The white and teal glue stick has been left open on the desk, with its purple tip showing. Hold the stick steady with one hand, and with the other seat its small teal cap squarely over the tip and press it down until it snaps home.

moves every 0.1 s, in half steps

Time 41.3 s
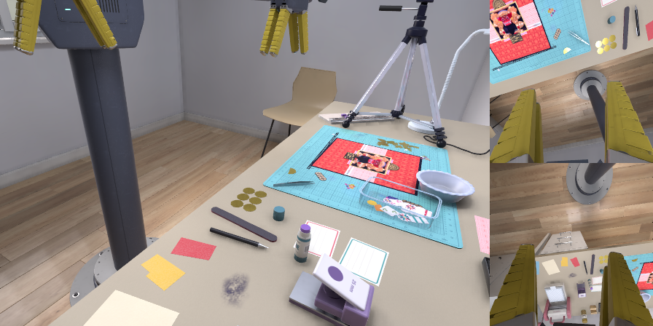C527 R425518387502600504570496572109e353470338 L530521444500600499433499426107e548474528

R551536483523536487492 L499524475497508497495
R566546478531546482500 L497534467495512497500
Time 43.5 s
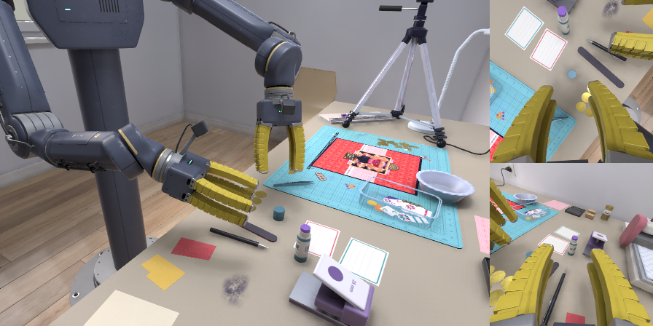C527 R512578357594531482483495402063e380569409 L526578390506593465402499482059e534522497

R553560485512526492500 L500542473495506497496
R540556488505514497500 L502532482
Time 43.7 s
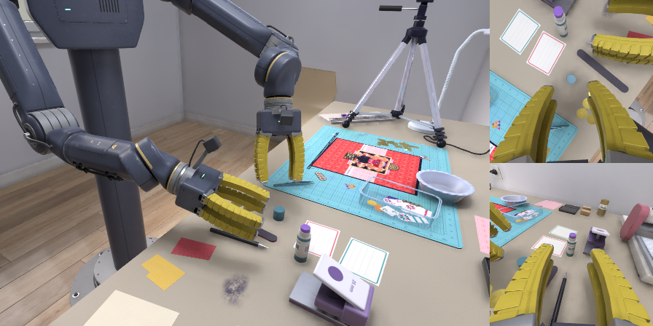C527 R516584355593530477476499403063e387568414 L526582387506593464401500484057e532525495

R530544493502508498500 L501522488498502500500
R518526494 L502514492
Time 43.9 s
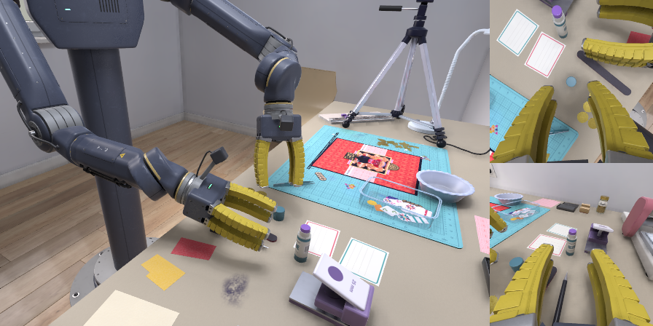C527 R519588355593529476474500403063e390567414 L527584386506593463401500485057e531526494

R508512500500500500497
R502504500 L500502500
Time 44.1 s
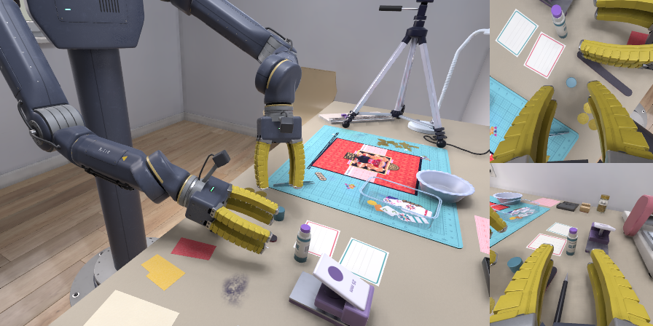C527 R520589355593529476475500403063e391566414 L527584386506593463401500485057e531527494

hold
hold
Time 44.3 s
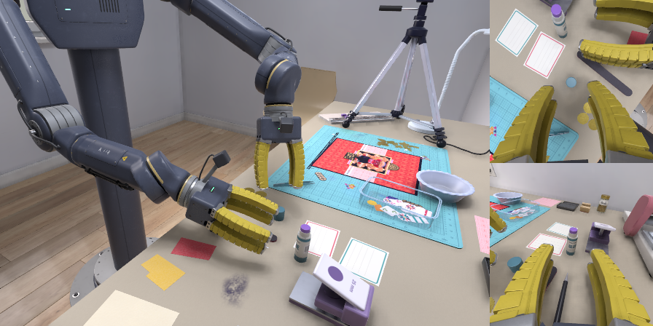C527 R520589355593529476475500403062e391566413 L527585386506593463401500485057e531527494

hold
hold
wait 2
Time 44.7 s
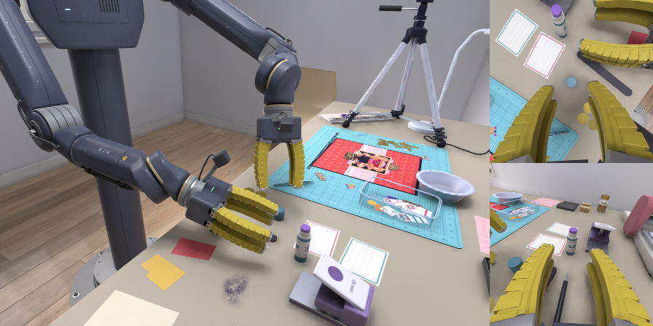C527 R520589355593529476475500403061e391566414 L527585386506593463401500485057e531527494

R511506496500500500496 L501510496500500500496
R524512493 L501522494
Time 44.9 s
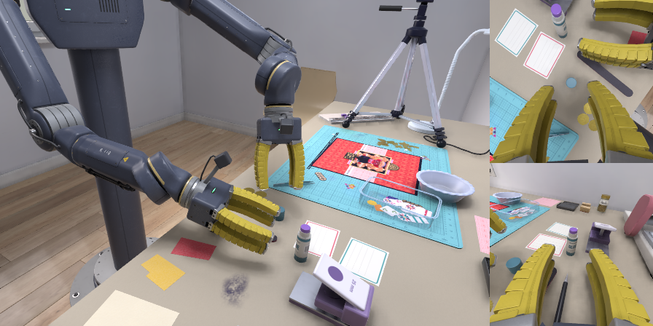C527 R520590354593529476475500403058e392565413 L527585386506593463401500485057e531527494

R541520489500500500491 L503538488
R552524487500500500486 L502548484
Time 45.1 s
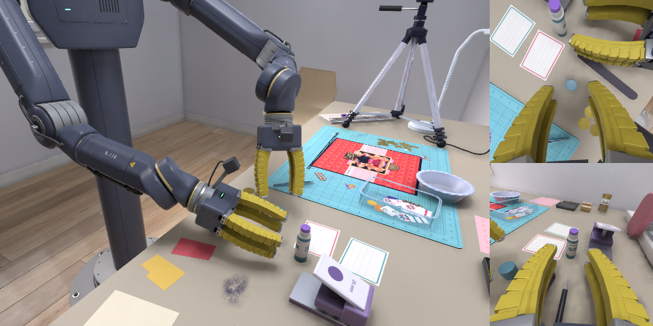C527 R526592353593529476475500403047e395562410 L527590384505593463401500485055e529529493

R555520484 L502550482
R547516484500500502497e562440473 L504544484500500500486
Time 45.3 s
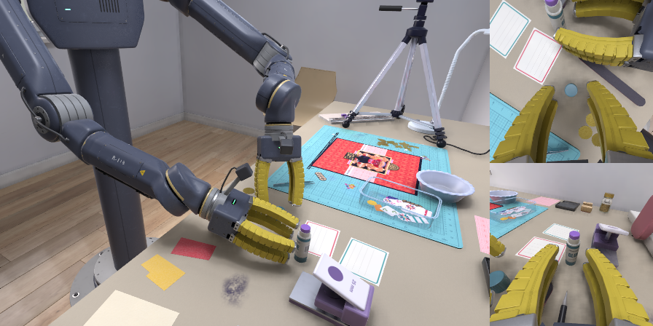C527 R531594352593529476475500403044e401556406 L527595383505593463401500485052e527531491

R536510488 L503532488
R526506494 L502522492
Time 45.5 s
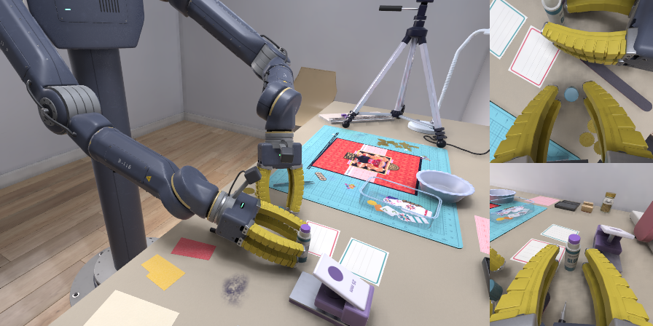C527 R535595351593529476475500403044e407551404 L528599381505593463401499485042e526533489

R513502495500502500500 L499512496
hold
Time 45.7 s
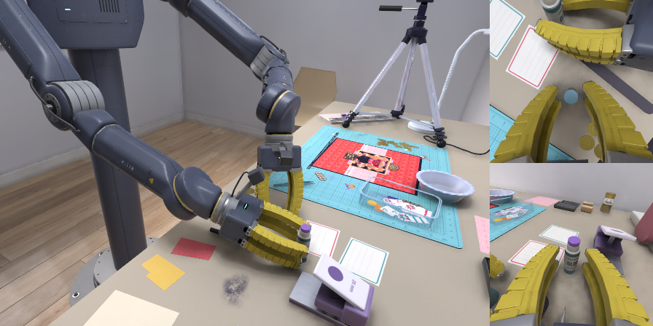C527 R536595350593529475474500403044e410548404 L527600381505593463401500485041e525533488

hold
R500500498500500500475 L500498500500498498460
